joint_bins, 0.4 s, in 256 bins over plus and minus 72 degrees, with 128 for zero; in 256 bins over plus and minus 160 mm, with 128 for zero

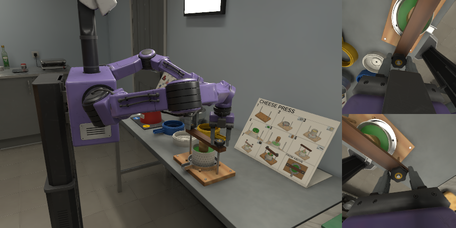R joints 112 45 64 97 -47 -95 -167, 529 -215 175, 0 -1 -100, 88 -47 0, 50. L joints 110 13 69 89 -43 -91 32, 486 -9 174, 0 1 -100, -90 -43 0, 40. Torso joints 773. Base. Camera 43 -1067 620, 29 90 -32, 95 -30 1

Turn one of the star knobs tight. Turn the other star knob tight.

135 126 119 128 130 134 177 80 116 130 142 127 121 114 59 81 127 128 128 128
